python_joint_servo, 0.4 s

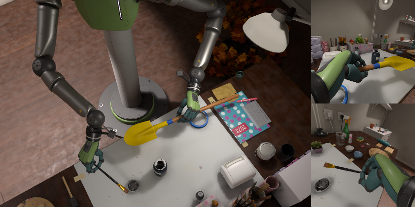R joints 59 6 -75 62 8 -65 105, 727 12 127, 35 25 -90, 83 -53 18, 0, tips 18 36 106, 19 53 108, 7 45 63, -11 42 56, -22 42 51. L joints -28 51 -3 110 -59 -7 147, 463 344 105, 57 -52 -63, -82 -40 -42, 7, tips 16 -34 124, 21 -61 125, 4 -50 126, -12 -50 121, -27 -52 109. Camera 1053 317 1387, -46 -6 -89, -8 100 -3
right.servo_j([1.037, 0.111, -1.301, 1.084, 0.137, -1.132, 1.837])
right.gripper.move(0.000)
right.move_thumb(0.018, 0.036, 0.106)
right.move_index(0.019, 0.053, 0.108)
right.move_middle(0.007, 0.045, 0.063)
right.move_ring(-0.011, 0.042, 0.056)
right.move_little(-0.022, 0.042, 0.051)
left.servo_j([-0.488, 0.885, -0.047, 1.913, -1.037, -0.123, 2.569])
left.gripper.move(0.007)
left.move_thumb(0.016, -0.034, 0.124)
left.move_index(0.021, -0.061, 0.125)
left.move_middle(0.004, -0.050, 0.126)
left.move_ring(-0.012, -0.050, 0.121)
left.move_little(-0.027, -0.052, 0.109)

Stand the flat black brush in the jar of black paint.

right.servo_j([1.206, 0.124, -1.397, 1.188, 0.299, -1.069, 1.390])
right.move_thumb(0.019, 0.041, 0.104)
right.move_index(0.020, 0.048, 0.105)
right.move_ring(-0.011, 0.043, 0.056)
right.move_little(-0.021, 0.042, 0.051)
left.servo_j([-0.489, 0.887, -0.048, 1.914, -1.035, -0.125, 2.569])
left.gripper.move(0.000)
left.move_thumb(0.017, -0.046, 0.120)
left.move_index(0.021, -0.053, 0.123)
left.move_middle(0.004, -0.047, 0.124)
